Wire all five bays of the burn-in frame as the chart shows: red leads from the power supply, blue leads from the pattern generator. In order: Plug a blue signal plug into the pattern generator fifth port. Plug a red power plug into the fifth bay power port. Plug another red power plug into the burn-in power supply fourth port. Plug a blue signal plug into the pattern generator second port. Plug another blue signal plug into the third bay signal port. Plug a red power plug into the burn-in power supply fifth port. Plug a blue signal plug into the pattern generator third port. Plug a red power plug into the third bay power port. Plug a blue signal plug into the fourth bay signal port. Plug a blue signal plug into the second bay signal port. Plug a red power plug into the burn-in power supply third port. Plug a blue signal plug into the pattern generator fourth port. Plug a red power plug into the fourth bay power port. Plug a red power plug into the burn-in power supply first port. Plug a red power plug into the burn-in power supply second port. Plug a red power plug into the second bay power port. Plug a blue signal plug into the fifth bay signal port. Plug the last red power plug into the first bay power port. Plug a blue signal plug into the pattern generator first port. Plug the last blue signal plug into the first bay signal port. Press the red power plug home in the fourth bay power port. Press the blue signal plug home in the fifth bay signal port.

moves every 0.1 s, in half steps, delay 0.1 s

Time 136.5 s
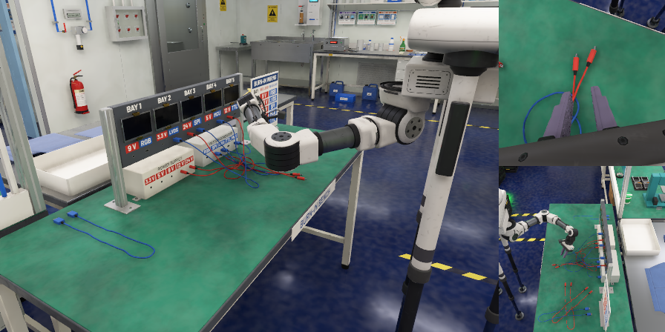C522 R530621562550587503505500400026e521580474

R544516500500542500500e493502527
R538516499500540500500e490482529
R535518496498538500500e491470527
R537532493500534500500e494484517
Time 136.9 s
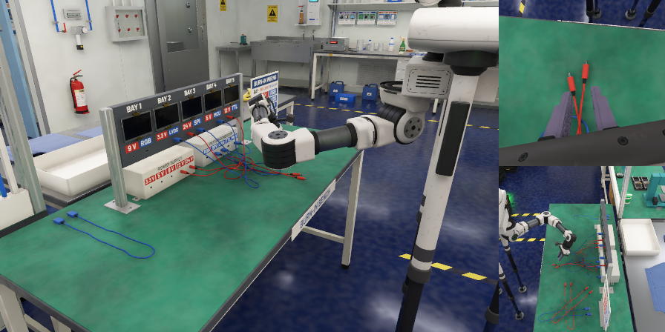C522 R538624562548587489477500403026e519578480

R539542491500530500500
R532546488500524500500
R521534491500518500500
R511520493
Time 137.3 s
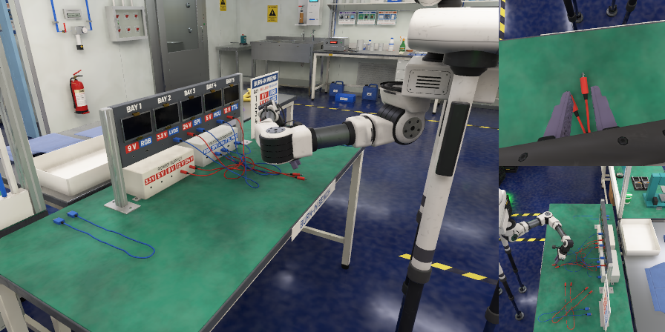C522 R545632560546586479459500409026e519580482

hold
hold
hold
R502512498500502500500
R507524495
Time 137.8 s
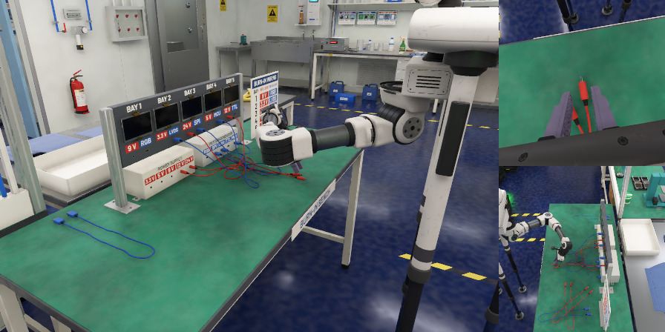C522 R546634559545587478456500410026e519581482

R509530495500502500500
R506528497
R504524497
R502520498e500502498
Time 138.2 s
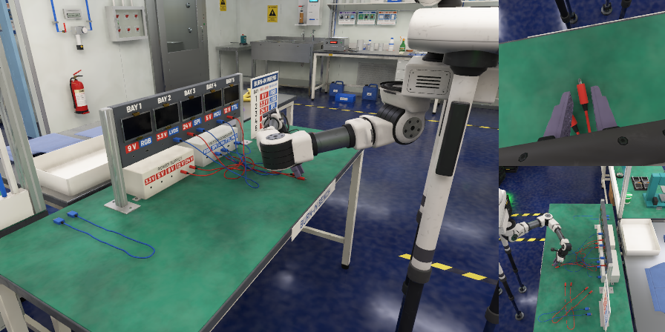C522 R548638558545587477455500411026e519584482

R500512498e500498500
hold
hold
R500500500500500500474
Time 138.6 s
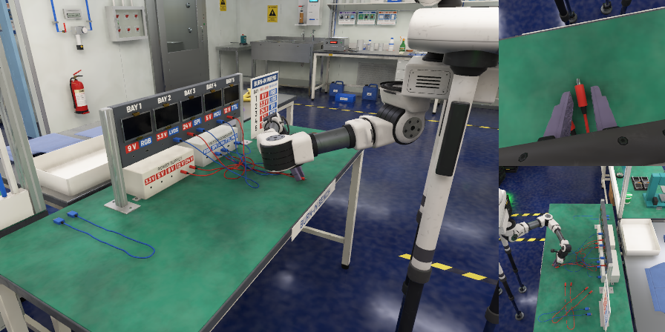C522 R548641558545587477455500411026e520584481

hold
hold
hold
hold
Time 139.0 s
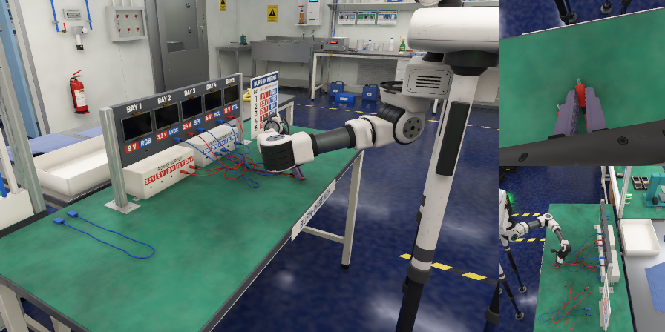C522 R548641558545587477455500411011e520584481

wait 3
R498484504500494500500
R491468505500486500500
R479448505500476500500
R469440504500466500500
